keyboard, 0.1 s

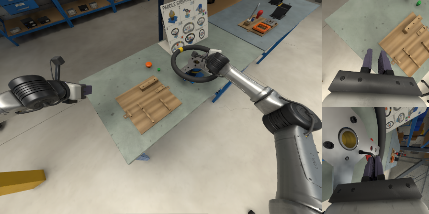R 283 427 547, 16 48 86, 7 -88 48, 4. L -329 384 284, 14 76 63, 98 0 -21, 19. Base. Head 0 63. Camera 567, 0 89 45, 100 0 0

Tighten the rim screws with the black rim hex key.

R> r2 s1 x4
